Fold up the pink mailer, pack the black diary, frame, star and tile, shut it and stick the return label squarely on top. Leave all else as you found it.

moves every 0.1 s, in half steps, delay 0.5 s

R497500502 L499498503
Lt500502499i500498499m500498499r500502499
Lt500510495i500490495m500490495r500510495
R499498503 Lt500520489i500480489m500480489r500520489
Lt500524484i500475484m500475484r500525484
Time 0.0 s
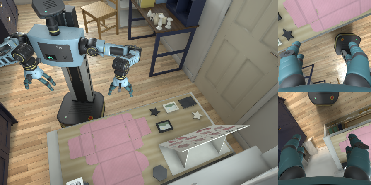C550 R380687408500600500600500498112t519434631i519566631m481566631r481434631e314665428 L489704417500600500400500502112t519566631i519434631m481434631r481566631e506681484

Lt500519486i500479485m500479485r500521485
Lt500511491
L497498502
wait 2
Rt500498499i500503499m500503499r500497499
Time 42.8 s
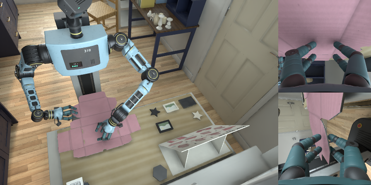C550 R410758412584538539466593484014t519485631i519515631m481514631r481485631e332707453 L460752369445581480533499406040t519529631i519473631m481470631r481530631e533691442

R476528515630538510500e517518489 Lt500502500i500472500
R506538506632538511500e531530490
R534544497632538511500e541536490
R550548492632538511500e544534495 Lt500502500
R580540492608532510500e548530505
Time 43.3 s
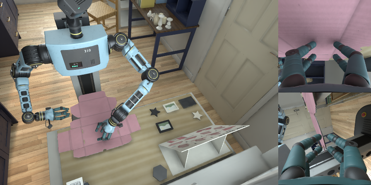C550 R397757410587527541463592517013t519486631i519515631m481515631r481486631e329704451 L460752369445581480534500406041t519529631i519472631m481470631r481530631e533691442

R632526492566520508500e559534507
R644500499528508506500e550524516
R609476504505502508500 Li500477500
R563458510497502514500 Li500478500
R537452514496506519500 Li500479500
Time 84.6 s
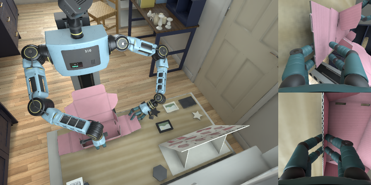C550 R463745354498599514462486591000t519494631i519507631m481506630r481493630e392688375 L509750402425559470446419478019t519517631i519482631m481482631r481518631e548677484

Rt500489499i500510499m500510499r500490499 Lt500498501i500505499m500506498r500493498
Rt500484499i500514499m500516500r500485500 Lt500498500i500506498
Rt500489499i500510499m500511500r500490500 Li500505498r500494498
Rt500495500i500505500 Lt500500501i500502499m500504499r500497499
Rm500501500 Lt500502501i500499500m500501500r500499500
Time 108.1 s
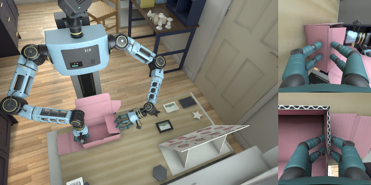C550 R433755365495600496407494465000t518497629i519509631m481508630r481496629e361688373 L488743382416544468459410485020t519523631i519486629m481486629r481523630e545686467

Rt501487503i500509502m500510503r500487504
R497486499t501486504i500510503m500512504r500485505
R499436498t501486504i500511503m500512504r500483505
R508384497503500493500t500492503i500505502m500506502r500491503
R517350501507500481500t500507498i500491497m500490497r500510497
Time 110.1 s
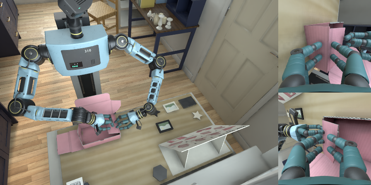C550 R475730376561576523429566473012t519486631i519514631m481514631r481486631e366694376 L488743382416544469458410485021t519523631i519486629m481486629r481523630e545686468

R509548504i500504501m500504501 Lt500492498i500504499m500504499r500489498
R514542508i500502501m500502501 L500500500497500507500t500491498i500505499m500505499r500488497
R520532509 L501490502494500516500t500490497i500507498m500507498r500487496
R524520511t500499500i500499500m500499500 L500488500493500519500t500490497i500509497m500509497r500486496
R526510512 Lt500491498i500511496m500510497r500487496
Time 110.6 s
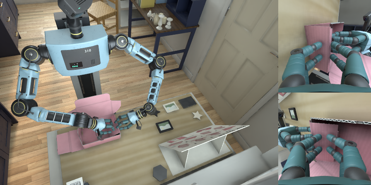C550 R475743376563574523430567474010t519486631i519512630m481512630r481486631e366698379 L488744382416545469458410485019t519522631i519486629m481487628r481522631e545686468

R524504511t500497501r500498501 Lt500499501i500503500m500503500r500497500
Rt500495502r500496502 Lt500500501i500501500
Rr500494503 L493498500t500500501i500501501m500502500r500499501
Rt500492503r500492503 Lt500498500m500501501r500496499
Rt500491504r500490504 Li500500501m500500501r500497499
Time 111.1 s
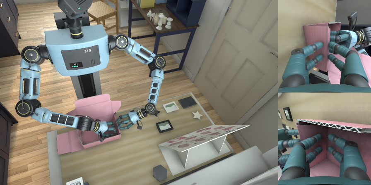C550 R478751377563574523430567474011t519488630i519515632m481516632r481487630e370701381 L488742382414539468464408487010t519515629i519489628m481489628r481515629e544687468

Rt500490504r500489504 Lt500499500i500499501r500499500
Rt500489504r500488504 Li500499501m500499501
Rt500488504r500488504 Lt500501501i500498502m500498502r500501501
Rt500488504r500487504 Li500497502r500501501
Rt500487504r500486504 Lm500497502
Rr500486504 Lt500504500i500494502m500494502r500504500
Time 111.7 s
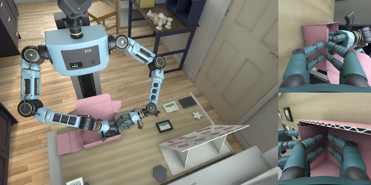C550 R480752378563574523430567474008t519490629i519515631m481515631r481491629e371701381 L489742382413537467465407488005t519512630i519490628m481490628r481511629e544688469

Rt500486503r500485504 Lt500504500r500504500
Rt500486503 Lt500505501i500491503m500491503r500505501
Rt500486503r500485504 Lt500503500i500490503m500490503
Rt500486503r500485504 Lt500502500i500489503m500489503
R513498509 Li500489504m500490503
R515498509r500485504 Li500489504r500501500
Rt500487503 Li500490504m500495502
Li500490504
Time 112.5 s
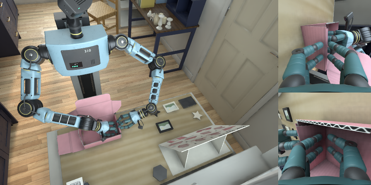C550 R480752377563575523430567474011t519487631i519515631m481515631r481488630e371701381 L489741382413537467465407488012t519516631i519489628m481489629r481516630e544687469

Li500491504m500499501
Rr500484504 Lm500501500
hold
Rt500486504 Lm500502500
Lm500503500
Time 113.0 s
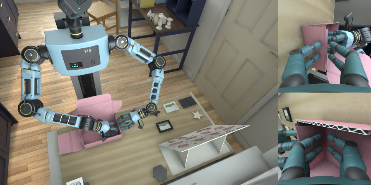C550 R480752378562575523430566474012t519486631i519515631m481515631r481487631e372701381 L490742382413537467465407487019t519518631i519484629m481479632r481518631e544687469

Li500494504m500504500
Rt500486503r500484503 Lm500505499
Lm500505499
Lm500505498
Rr500483503 Lm500505499
L482506497
L482514497i500494502m500504499
Rr500483504 L479520497
L479522497501502502500
R506498506 L479520497502502499500m500499501
R498496504t500485504 L479518497m500497502
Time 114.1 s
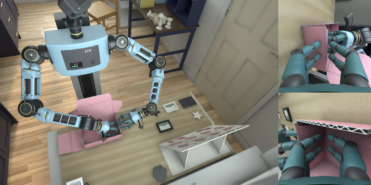C550 R480752378562575522430566474012t519486631i519515631m481515631r481486631e372701381 L490742383414538466465407487021t519518631i519482632m481481631r481518631e544687469

R487492499r500483504 L480518498502500499500t500497500m500495503r500496499
R475488494t500487503 Lt500495500i500500499m500492505r500494499
R474488493 Lt500493499i500502499m500490505r500491498
Rt500494501r500490502 Lt500491499i500503499m500488506r500489498
Rt500500499r500495501 Lt500489498i500504499m500490504r500487497
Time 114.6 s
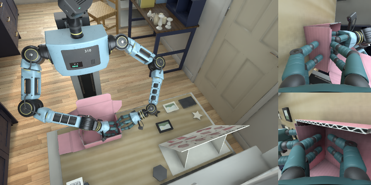C550 R480752378562575522430566474013t519485631i519515631m481515631r481485631e372701381 L490744382414538467464408487028t519521631i519477633m481488628r481522632e544688468

Rt500507498r500499500 L493508500t500488497i500504498m500490504r500485496
Rt500511497r500501499 Lt500487496i500505498m500490504r500484496
Rt500510498r500503499 Lt500486496i500506498r500483496
Rt500503499i500504500m500503500r500500499 Lt500489496i500503498m500488502r500486495
R481482493t500494500i500508500m500508500r500495498 L493496500t500499497i500493499m500478501r500495497
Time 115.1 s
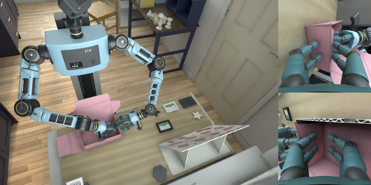C550 R476751376563575523430567474025t519473634i519515631m481515631r481475634e367701381 L488745382414539468463408487032t519525633i519477633m481486630r481526633e543689468

R457456485t500493500i500508500r500494498 L493474500t500501497i500491499m500477500r500497496
R428422472501500497500r500494498 L498468508502500489500t500502498i500491500m500492499r500499497
R405398466503500493500 L504474521511500472500t500505499i500493499m500503498r500501498
R382396459504498491500r500502500 L506482527519502445500t500506501i500496500m500508499r500507501
R362414455504498488500r500504500 L507482522531502421500t500506502r500508502
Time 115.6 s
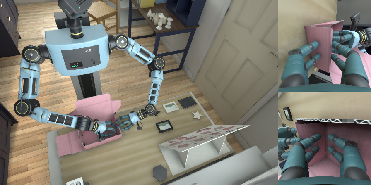C550 R476751376563574523430567474016t519483632i519516631m481516631r481478633e367701381 L488745382414539468463408486028t519522632i519478631m481477633r481524632e543688468

R346446451504498488500r500505501 L509478511536502404500i500501501
R335476449507498488500r500503500 L511476502536500396500i500502501
R330498449507498488500r500502500 L514480496526498417500i500503501r500502501
R329512450506498487500 L511486495513496449500
R330522452504498488500 L506494498505498478500
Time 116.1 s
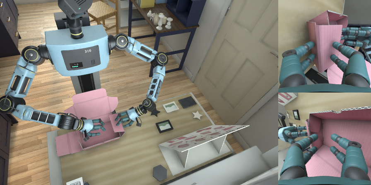C550 R461735370565572523432569475030t519477632i519523631m481522631r481472631e351693379 L489741385421553471450415481043t519526629i519467630m481467631r481523629e547681470

R332532453504500488500
R346554456504500491500
R367582462504500491500
R407590474
R452582488
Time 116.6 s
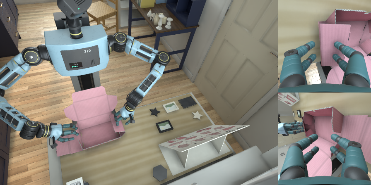C550 R423730358572564526440576477030t519477632i519523631m481523631r481477631e326681389 L492738386468594488412466467045t519530631i519470631m481470631r481530631e548672458

R485556498
R499530503
hold
hold
R499500503500500500500
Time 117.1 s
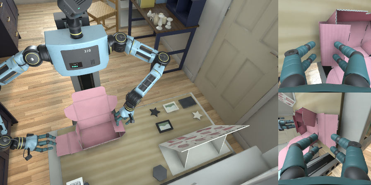C550 R395744349576558528445581479030t519477632i519523631m481523631r481477631e320679396 L492737386469594488411467467044t519530631i519470631m481470631r481530631e548671457

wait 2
Lt500500499
hold
R501498502 L500500504
L502500506
Lt500500501
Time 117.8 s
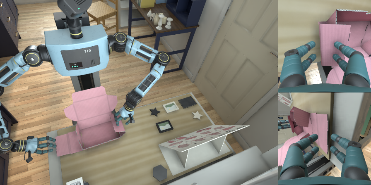C550 R394749349576559528445581479030t519477632i519523631m481523631r481477631e322683395 L492738386469594488411467467044t519530631i519470631m481470631r481530631e548671457

R501498502
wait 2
R504456502t500495500i500505500m500505500r500495500
R512416504497498507500t500488500i500512500m500512500r500488500
R544394513493496533500
R580402525485492562500
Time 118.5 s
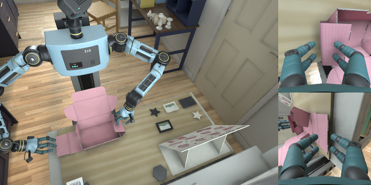C550 R394749349576559528445581479030t519477632i519523631m481523631r481477631e322683395 L492738387469594488411467467044t519530631i519470631m481470631r481530631e548671458

R611426536478492581500
R627448543473494588500
R634470547473496591500
R632486547471496589500
R612494542475496575500 Lt500500499
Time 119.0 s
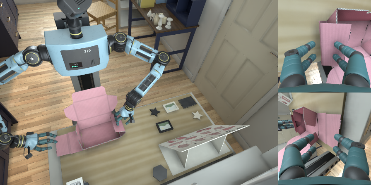C550 R399737350569567528437574476050t519466632i519532631m481532632r481467631e320676395 L492738387470595488411467467044t519530631i519470631m481470631r481530631e548671458

R586496535480496558500e657502438
R548498524488498534500
R520498513494498516500
L497498502t500500501
hold
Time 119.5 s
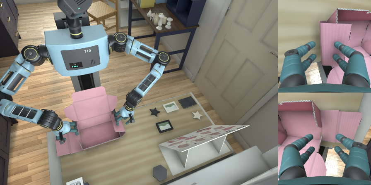C550 R422729359518597517409523464054t519465632i519535631m481534631r481465631e341682378 L492738387469595488411467467044t519530631i519470631m481470631r481530631e548671458

hold
hold
hold
hold
R497500502
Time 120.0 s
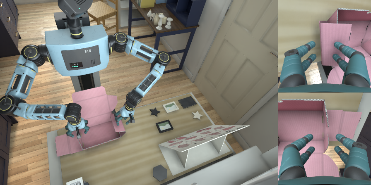C550 R432729363491599507408494462054t519465632i519535631m481534631r481465631e362682370 L492738387469594488411467467044t519530631i519470631m481470631r481530631e548671458

hold
hold
R498500501 Lt500500499
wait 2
R498522501t500501500i500498500m500498500r500502500
R500546500i500499500m500499500r500501500
R500574500503500501500 Lt500500501
R500588500
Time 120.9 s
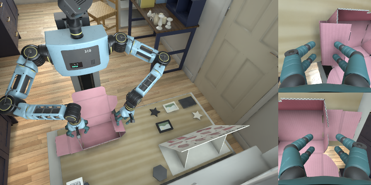C550 R432729363491599507408495461054t519465632i519535631m481534631r481465631e362682370 L492738387469594488411467467044t519530631i519470631m481470631r481530631e548671458

R499580503
R499558503t500505500i500495500m500495500r500505500
R498532501
Rt500505500i500495500m500495500r500505500
Rt500506500i500494500m500494500r500505500
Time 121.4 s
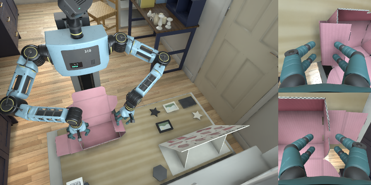C550 R432738363491599509408495461052t519465632i519534631m481534631r481466631e362684371 L492738387469594488411467467044t519530631i519470631m481470631r481530631e548671458

R498500501t500506500i500494500m500494500r500505500
Rt500506500i500494500m500494500r500505500
Rt500506500i500494500m500494500r500505500
Rt500506500i500494500m500494500r500505500 Lt500500499
Rt500506500i500494500m500494500r500505500
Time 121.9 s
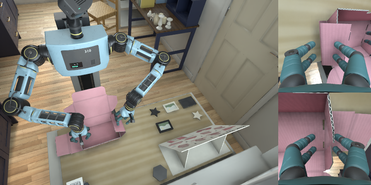C550 R433748363491599509408495461043t519470632i519529631m481529632r481470631e363688373 L492738387469594488411467467044t519530631i519470631m481470631r481530631e548671458

Rt500507500i500494500m500494500r500505500
Rt500507500i500494500m500494500r500505500
Rt500507500i500494500m500494500r500505500 Lt500500501
Rt500507500i500494500m500493500r500505500
Rt500507499i500494499m500493499r500505500
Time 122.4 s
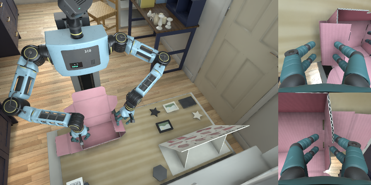C550 R432748363491599509408495461025t519480632i519521632m481521632r481477631e362688373 L492738387469594488411467467044t519530631i519470631m481470631r481530631e548671458

Rt500507499i500494499m500493499r500505500
Ri500494500m500494500r500505500
Rt500503500i500495500m500494500r500505500 L501498502499500503500t500493500i500507500m500507500r500494500
R499506503496500498500t500499500i500500499r500505500 L508492505495500515500t500497499i500503499m500503499r500497499
R499514503492500498500i500500499r500505500 L516488506490500533500t500493499i500511498m500511498r500489498
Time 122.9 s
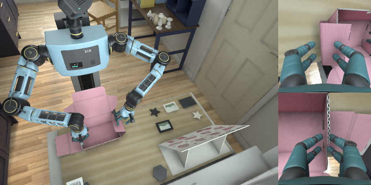C550 R432748363491599509408495461007t519490632i519513632m481513632r481484631e362688373 L492738387469594488411467467044t519530631i519470631m481470631r481530631e548671458

R499522503488500496500t500504498i500493497m500495497r500504498 L529496508481498552500t500488496i500519494m500519494r500481494
R499526503488500496500t500510496i500484494m500487493r500511494 L538510507475496568500t500484495i500524492m500524492r500476492
R499526503490500495500t500515493i500477489m500479488r500519489 L537528502470496576500t500497501i500502501m500502501r500498501
R499528503490500495500t500515492i500476487m500478487r500522488 L531540497468494577500t500504502i500495503m500495503
R496534500m500479488 L516538492473494565500t500500501i500500502m500500502r500500502
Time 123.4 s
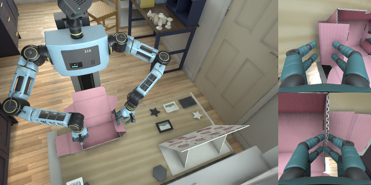C550 R433748363491599508408495461000t519494632i519510632m481506632r481489631e362688373 L492737387467594488412465468037t519526631i519473631m481473631r481527631e549671459

R496538500496500498500r500521489 L501528490479494549500t500503501i500495502m500495502r500505502
R494530499i500476487 L493516493487496527500t500497499i500504499m500504499r500496499
L493506497t500502502i500494502m500495502r500505502
R496518500 L497502499498498504500
hold
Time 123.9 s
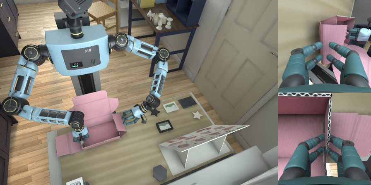C550 R433752363495600499408495462000t518496630i519509631m481505630r481491630e361690374 L498740388425560472444420478017t519518630i519486629m481485629r481515629e549675472

Li500498501
hold
Lm500499500
L497498499
L495498496
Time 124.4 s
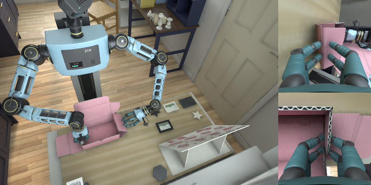C550 R433755363496600498408495462000t518496630i519509631m481505630r481492630e360691375 L498743387417545466458411484018t519518631i519484630m481485630r481516630e547682472

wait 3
Rt501517491i500472484m500474484r500525486 L488496496501500497500
Rt501525483i500461471m500464471r500536474 L477492493501500494500
Rt501527481i500458467m500461467r500538470 L469488489504500491500
Ri500458466m500461466r500539469 L465488486504500491500
L465490486504500491500e503488482
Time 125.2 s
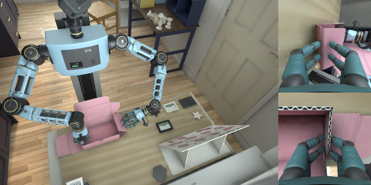C550 R433755363495600498408495462000t518496630i519509631m481505630r481492630e360691375 L498743386417544466459410483020t519519631i519482631m481482631r481518631e547682472

L465494486504502491500
L468496487505500490500
L471498488505500490500
L479504492503500493500
L487510494500500500500
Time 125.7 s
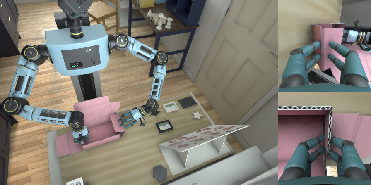C550 R433755363495600498408495462000t518497630i519509631m481504630r481492630e360691375 L493741385420549467454413482021t519519631i519482631m481482631r481518631e547681471

L492514498497500507500
L496514498495500510500i500500499
L499516498495500515500t500498499
L500516500494500516500r500498499
L500514500496500512500i500499500r500497499
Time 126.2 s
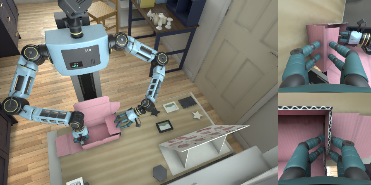C550 R433755363495600497408495462000t518497630i519509631m481504630r481492630e360690375 L487741382423555468449416480021t519519632i519482631m481482631r481518631e547680467

L497508499497500507500t500496499r500496499
Lt500495498i500502500m500503500r500493498
Lt500492497i500507498m500507498r500488496
hold
Lt500492498
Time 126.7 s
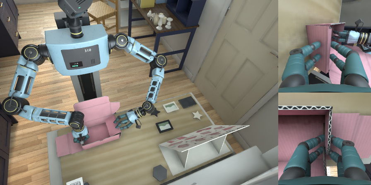C550 R433755363495600497408495462000t518497630i519509631m481504630r481492630e360690375 L487743382418547467456412482022t519521632i519483630m481482631r481521632e546683467

Rt501515492i500476486m500478486r500522487 Lr500489497
Rt500501500i500501500m500501500r500501500
Rt500498500i500502500m500502500r500498500
R496518500t500496500i500504500m500504500r500495500
Rt500491500i500506500m500507500r500492501
Rt501489501i500507501m500509501r500490502
Rt501488502i500508502m500511501r500488503
Rt501488503i500509502m500512502r500486503
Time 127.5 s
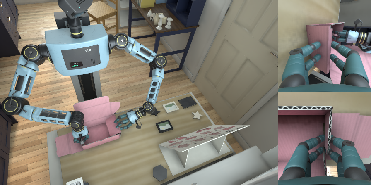C550 R433755363495600497408495462000t518496630i519509631m481504630r481492630e360690375 L487744382417545466458411484022t519521631i519483630m481483630r481521632e545684467

R496488500t501489504i500510503m500512503r500485504
R497438499t500494502i500502501m500502501r500495502
R506388498503500493500t500504499i500490497m500489497r500509498
R519352500507500481500t500516494i500476490m500475490r500525491
R548364508514500465500t500522490i500468482m500468482r500533483
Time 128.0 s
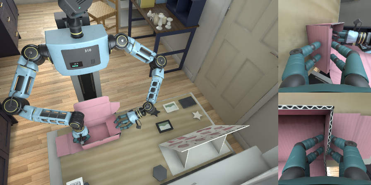C550 R433755363496600498408495462004t518491628i519511629m481509629r481490628e360691375 L487744382417545466458411483022t519521631i519483630m481483630r481521632e545684468

R589402517522500448500t500515493i500478487m500478487r500522488
R625448529527500435500t500493504i500511505m500510504r500492504
R644482541530500429500
R644504548529500427500t500493503
R637514551527500431500r500495502
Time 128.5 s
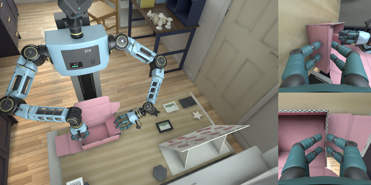C550 R434740363500600499408499462003t519489629i519509628m481508628r481490628e358686373 L487744382417545466458411483022t519521632i519483630m481483630r481521632e545684468

R608520543519500445500
R568522528512502466500i500501500
R533528515
R509540506
R498550501
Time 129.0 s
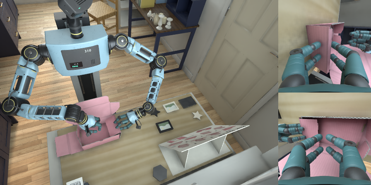C550 R460728370542589518417545466009t519487631i519512631m481512630r481488630e362690374 L487744382417545466458411483022t519521632i519483630m481483630r481521632e545684468

R496556500
R498554501
R501554502
R504550502
R508550505 Lt500491497m500507498r500487496
